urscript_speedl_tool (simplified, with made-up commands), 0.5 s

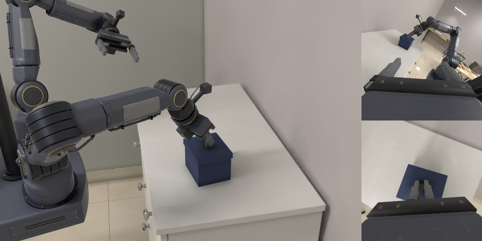R 52 645 1048, 43 83 36, 65 -1 -76, 12. L -224 518 1412, 36 23 -91, -82 -40 -42, 110. Base. Camera 757, -2 48 88, 100 4 0

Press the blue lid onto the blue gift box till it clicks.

right: speedl(in_tool([-0.030, -0.004, 0.038, 0.00, 0.00, 0.00]), a=5)
right: rq_move(255)
left: speedl(in_tool([-0.001, 0.006, -0.002, 0.00, 0.00, 0.00]), a=5)
left: rq_move(0)
set_base([0.000, 0.000, 0.000])
